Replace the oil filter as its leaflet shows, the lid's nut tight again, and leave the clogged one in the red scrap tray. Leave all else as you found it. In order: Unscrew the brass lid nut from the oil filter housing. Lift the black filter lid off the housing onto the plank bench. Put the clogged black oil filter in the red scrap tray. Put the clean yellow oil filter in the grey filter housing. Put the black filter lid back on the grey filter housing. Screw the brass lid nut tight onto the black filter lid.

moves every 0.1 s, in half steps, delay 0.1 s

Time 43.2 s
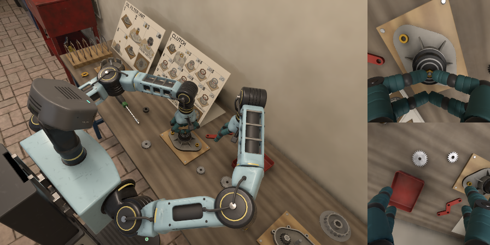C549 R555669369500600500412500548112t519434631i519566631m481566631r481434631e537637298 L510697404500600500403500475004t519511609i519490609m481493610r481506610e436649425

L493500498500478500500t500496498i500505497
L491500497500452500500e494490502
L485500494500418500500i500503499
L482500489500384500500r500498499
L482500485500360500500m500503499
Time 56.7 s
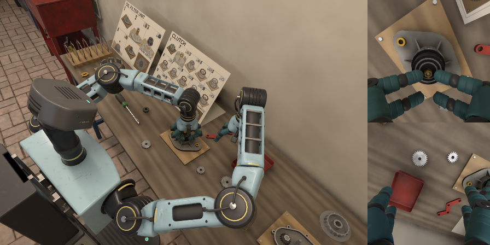C549 R555669369500600500412500548112t519434631i519566631m481566631r481434631e537637298 L511697395500600501600500490013t519514609i519485609m481486609r481514609e438640419

L476498510498650501500e487512523
L477498514501652502500
L480498517500652500500
L483500520500650500500
L490500522500650500500
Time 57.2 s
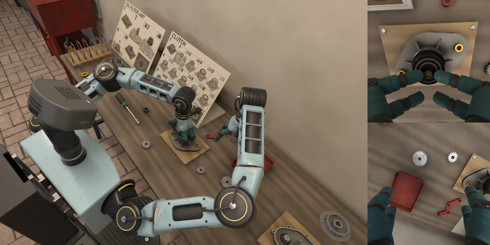C549 R555669369500600500412500548112t519434631i519566631m481566631r481434631e537637298 L507697398500600500538500407013t519514609i519485609m481486609r481514609e435643424

L495500523500642500500
L497500518500602500500
L499500509500556500500
hold
hold
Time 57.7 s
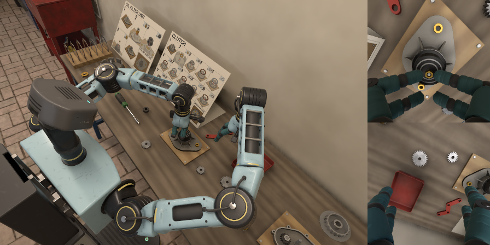C549 R555669369500600500412500548112t519434631i519566631m481566631r481434631e537637298 L507697401500600500472500404013t519514609i519485609m481486609r481514609e434646426

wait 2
Lt500495500i500505500m500505500r500495500
hold
Lt500495500i500505500
Lt500499500i500505500m500505500r500495500
Lt500501500i500499500m500505500r500495500
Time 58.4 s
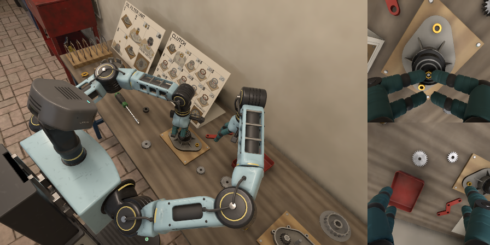C549 R555668369500600500412500548112t519434631i519566631m481566631r481434631e537637298 L507697401500600500472500404005t519510609i519489609m481490609r481510609e434646426

hold
L496500499500498500500t500498499i500502498m500501499r500500499
L496498499500494500500t500496498i500506497m500502497r500498497
L495498497500478500500
L496498493500452500500
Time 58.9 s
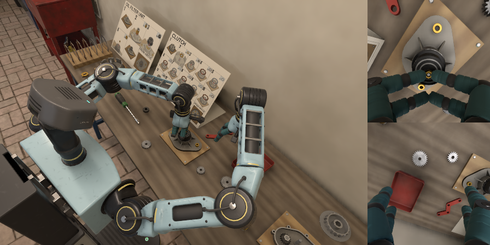C549 R555669369500600500412500548112t519434631i519566631m481566631r481434631e537637298 L507697401500600500474500403003t519510609i519490608m481493608r481507608e434646426

L498500486500418500500i500503499m500502499
L500502481500388500500r500498499
L503502478500366500500e509480482
L508502479500356500500t500498499i500503499m500503498r500497499
L513502481500352500500
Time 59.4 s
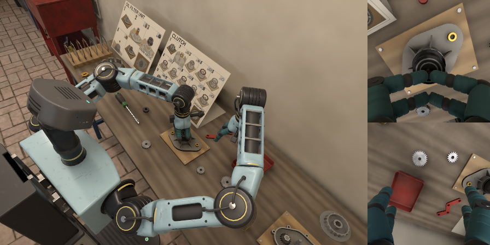C549 R555668369500600500412500548112t519434631i519566631m481566631r481434631e537637298 L507697398500600500541500409001t519509608i519491608m481494608r481507607e435642424

L516502484500352500500t500497499i500505498m500504498r500496498
L520502489500352500500t500497498i500505497m500505497r500495497
L521502493500352500500t500496498i500506497
L523502499500352500500i500507496m500506496r500494496
L522502503500352500500
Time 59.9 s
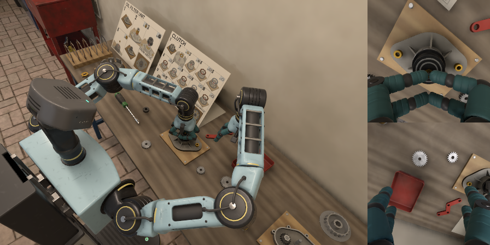C549 R555668369500600500412500548112t519434631i519566631m481566631r481434631e537637298 L511697395500600500600500492001t519508608i519491608m481494608r481506608e438640418

L520502508499352498500t500495497i500508495m500507495r500493495
L517502513499352498500
L514502517499352498500e508490479
L511502520500352500500
L505502522500352500500
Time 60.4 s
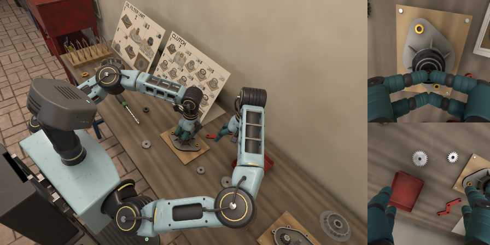C549 R555669369500600500412500548112t519434631i519566631m481566631r481434631e537637298 L515697397500600500556500583001t519508608i519491608m481494608r481506607e440638413

L501502523502352499500
L495502525502352499500
L491502524502352499500
L489502518499378498500
L491502511499424498500
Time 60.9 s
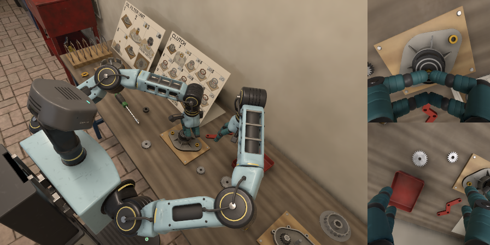C549 R555668369500600500412500548112t519434631i519566631m481566631r481434631e537637298 L515697402499600500455500589001t519508608i519492608m481494608r481506607e439635412

hold
L496502501500490500500
L498502501
hold
hold
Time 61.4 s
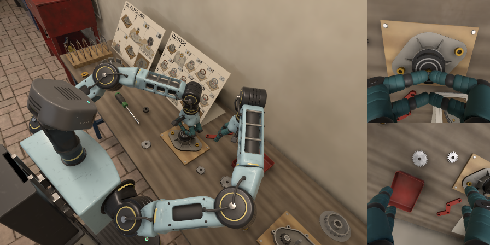C549 R555668369500600500412500548112t519434631i519566631m481566631r481434631e537637298 L515697403499600500435500576001t519508608i519492608m481494608r481506607e439635413

Lt500496497i500507496m500506496r500495496
L500502500502508499500t500499499i500502499m500502499r500498499
L501502496500534500500t500501500i500499500m500499500r500501500
L503502491500566500500t500503500i500496500m500497500r500503500
L506502485499598498500t500506500i500494500m500495499r500505499
L505500482499618498500t500507501i500493501m500493500r500507500
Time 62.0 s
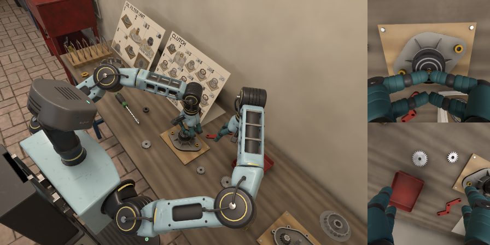C549 R555669369500600500412500548112t519434631i519566631m481566631r481434631e537637298 L515697402499600500453500588003t519510608i519490608m481492608r481508608e440636412

L499500479499628498500i500496501r500506501
L496498480500622500500t500501501m500496501
L495498485500588500500m500498501
L496498493500548500500
L497500497
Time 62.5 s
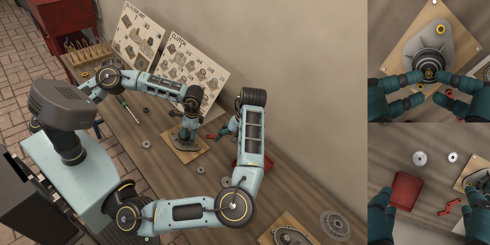C549 R555668369500600500412500548112t519434631i519566631m481566631r481434631e537637298 L516697398499600500530500596013t519515609i519485609m481486609r481514609e440638413

hold
hold
hold
Lt500495500i500505500m500505500r500496500
hold
Lt500495500m500505500r500495500
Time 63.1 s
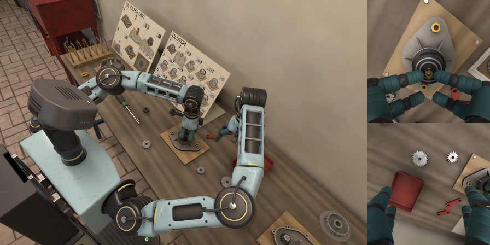C549 R555669369500600500412500548112t519434631i519566631m481566631r481434631e537637298 L516697398500600500533500594007t519511609i519488609m481489609r481512609e440638413

Lt500495500i500505500m500505500r500495500
Lt500501500i500499500m500505500r500496500
Lt500501500m500505500r500495501
L496500501500498500500t500498499i500502499m500501499r500499500
L496500501500494500500t500495498i500506497m500502497r500497498
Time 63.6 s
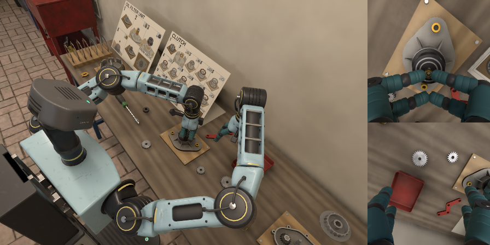C549 R555669369500600500412500548112t519434631i519566631m481566631r481434631e537637298 L516697398499600500533500594006t519510609i519488609m481494610r481507610e441638413

L497500503500478500500r500498497
L498500507500452500500m500503497
L499502509499442498500r500498498
L498502507501456497500
L497502503502476499500
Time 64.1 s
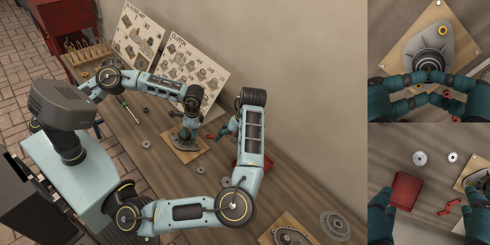C549 R555668369500600500412500548112t519434631i519566631m481566631r481434631e537637298 L516697399500600500507500600001t519508608i519491608m481494608r481507608e440638413

L498502501
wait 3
Lt500498499i500503499m500502499
Lt500499500i500501500m500501500r500499500
Lt500501500i500499500m500499500r500501500
L497500499t500504500i500496500m500497500r500504500
L497492499t500506500i500494500m500495500r500506500
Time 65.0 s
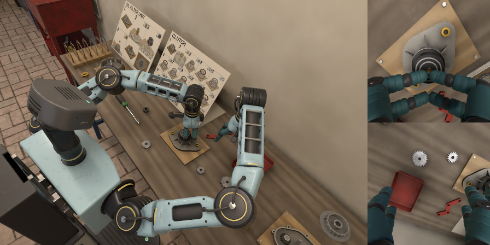C549 R555669369500600500412500548112t519434631i519566631m481566631r481434631e537637298 L516697400499600500503500600002t519509608i519490608m481493608r481508608e441638412

L496480499t500514500i500484501m500485500r500515500
L496470499t500513501i500489501
L496470499
L496478499t500504500m500494500r500505500
Lt500501500
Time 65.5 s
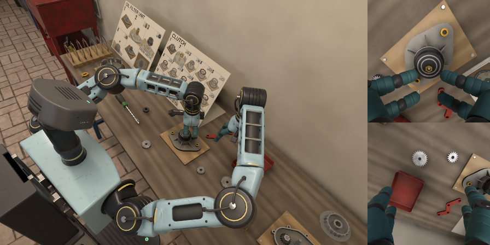C549 R555668369500600500412500548112t519434631i519566631m481566631r481434631e537637298 L516692399500600500503500600030t519523609i519478609m481478609r481522608e440636412

L498496501
L498498501
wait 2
Lt500501502i500498502m500498503r500502503
Lt500510512i500489512m500489513r500511513
Lt500524520i500473521m500474521r500527521
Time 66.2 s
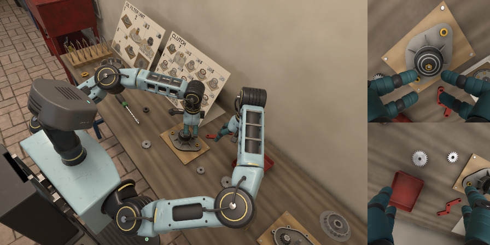C549 R555669369500600500412500548112t519434631i519566631m481566631r481434631e537637298 L516692400499600500503500600031t519524610i519477610m481476610r481524610e440636412

Lt500537519i500465520m500465520r500535520
Lt500532511i500467512m500468512r500532512
Li500481504m500481504r500519504
Lt500508500i500489500m500489500r500511500
hold
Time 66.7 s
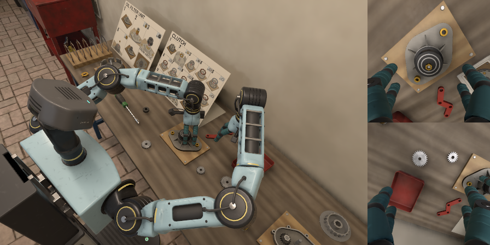C549 R555669369500600500412500548112t519434631i519566631m481566631r481434631e537637298 L516692400499600500503500600110t519565631i519438632m481438632r481562632e440636412

hold
Lt500488500i500511500m500511500r500488500
Lr500488500
L496502499499502498500i500511500r500489500
L496502499499504498500t500490499i500510499m500509499r500490499
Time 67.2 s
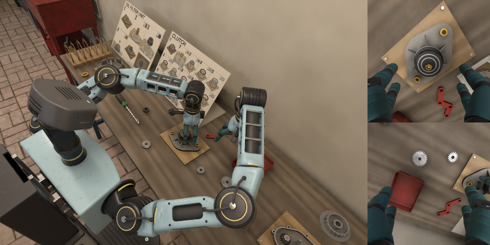C549 R555669369500600500412500548112t519434631i519566631m481566631r481434631e537637298 L516692399500600500503500600093t519555632i519445632m481445632r481555632e440636412

L497502499500506500500t500489499i500510499m500510499r500489499
L497502499t500489500i500510500m500510500r500489500
L497502499500504500500t500488500i500511500m500511500r500488500
Lt500487500i500512500m500512500r500488500
Lt500488500i500511500m500511500r500488500
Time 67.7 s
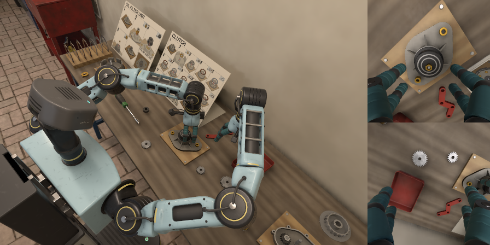C549 R555669369500600500412500548112t519434631i519566631m481566631r481434631e537637298 L516692399500600500507500600062t519538631i519459631m481459631r481540631e440636412

Lt500488500i500512500m500512500r500488500
Lt500488500i500512500m500512500r500488500
Lt500488500i500512500m500512500r500488500
Lt500492500i500512500m500513500r500488500
Lt500495500i500508500m500511500r500494500
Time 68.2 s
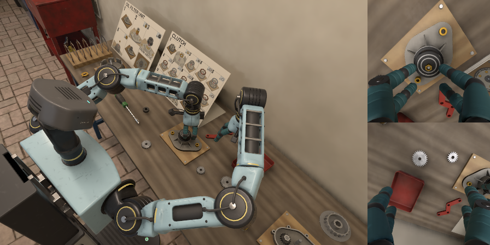C549 R555669369500600500412500548112t519434631i519566631m481566631r481434631e537637298 L516692399500600500507500600029t519521631i519476631m481475631r481523631e440636412

Lt500496500i500506500m500506500r500495500
L497500499t500499499i500503499m500502499r500498499
L497502499t500496498i500508497m500506497r500492497
Lt500496498i500509497m500506497r500492497
hold
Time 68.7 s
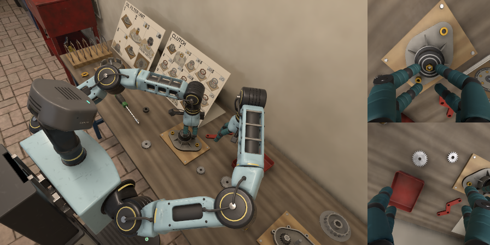C549 R555668369500600500412500548112t519434631i519566631m481566631r481434631e537637298 L516693399500600500507500600016t519516630i519483630m481484629r481515629e440637412

L496502499t500496500i500507499m500505499r500495499
L496500499t500503502i500497502m500497502r500504502
Lt500500501i500501501m500501501r500499501
Lt500504502i500495502m500496503r500505503
Lt500504501m500497501r500504501
Lt500505501i500495501m500497501r500504501
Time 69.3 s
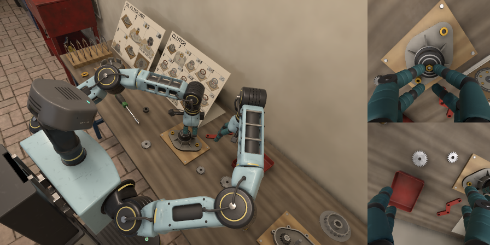C549 R555668369500600500412500548112t519434631i519566631m481566631r481434631e537637298 L516693399500600500507500600012t518514630i519486630m481485631r481514630e440636412

Lt500497501i500503501m500505500r500496500
Lm500505500r500496500
hold
Lt500494500i500505500m500505500r500496500
Lt500494500i500505500m500505500r500496500
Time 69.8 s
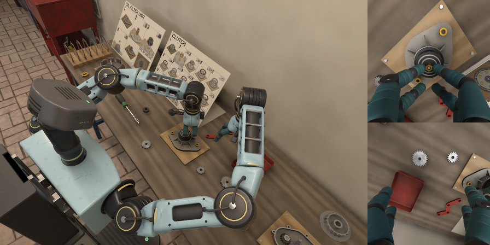C549 R555668369500600500412500548112t519434631i519566631m481566631r481434631e537637298 L516692399500600500507500600009t518513632i519488631m481488631r481512631e440636412

Lt500499499i500501499m500505500r500496500
Li500501499m500505500r500496500
Lt500500499m500504500r500496500
Lr500496500
Lt500495498i500507498m500506497r500494497
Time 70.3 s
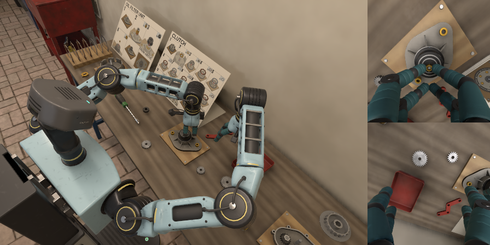C549 R555668369500600500412500548112t519434631i519566631m481566631r481434631e537637298 L516693399500600500507500600007t518512631i519488631m481494632r481507631e440636412

Lt500489496i500515494m500514492r500486493
Lt500484493i500523489m500522487r500479488
Lt500485493r500480488
hold
L497498499m500520488
L497496499
L497494499
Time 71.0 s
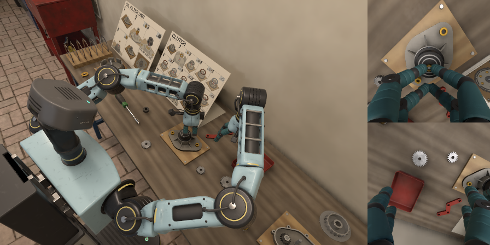C549 R555669369500600500412500548112t519434631i519566631m481566631r481434631e537637298 L516693399500600500507500600004t518510630i519490631m481495630r481506630e440636412

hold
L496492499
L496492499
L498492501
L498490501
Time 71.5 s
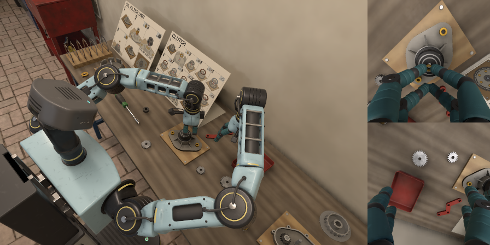C549 R555668369500600500412500548112t519434631i519566631m481566631r481434631e537637298 L516691399500600500507500600004t518510630i519490631m481495630r481506630e440636412

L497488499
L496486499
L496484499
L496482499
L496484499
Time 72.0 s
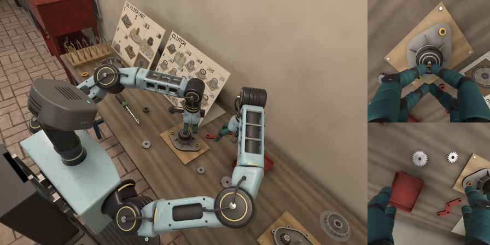C549 R555669369500600500412500548112t519434631i519566631m481566631r481434631e537637298 L516689399500600500507500600004t518510630i519490631m481495630r481506630e440635411

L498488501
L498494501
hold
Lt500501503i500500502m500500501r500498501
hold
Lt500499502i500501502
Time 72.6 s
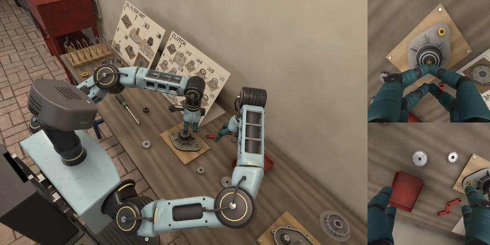C549 R555669369500600500412500548112t519434631i519566631m481566631r481434631e537637298 L516687399500600500507500600000t518507630i519494630m481494631r481507631e440635411

Lt500498499i500503499m500505498r500495498
Lt500492496i500513494m500515493r500486493
Lt500490495i500517491m500518491r500482491
Lt500496497i500508494m500510494r500491494
L496500499500506500500t500508500i500493499m500494499r500506499
L494500496500532500500t500516501i500483501m500484500r500516500
L494502489500566500500t500516501i500483501m500483500r500517500
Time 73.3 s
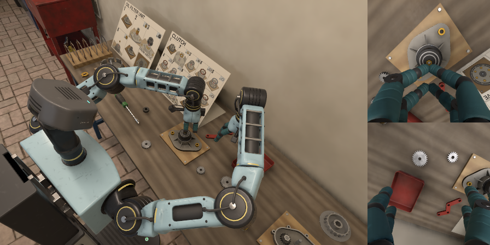C549 R555669369500600500412500548112t519434631i519566631m481566631r481434631e537637298 L516687399500600500511500599006t518512630i519490630m481490631r481510631e440635411

L491504484500604500500
L487506479500632500500
L481506481500646500500
L478506484500652500500r500501500
L475506489500654500500
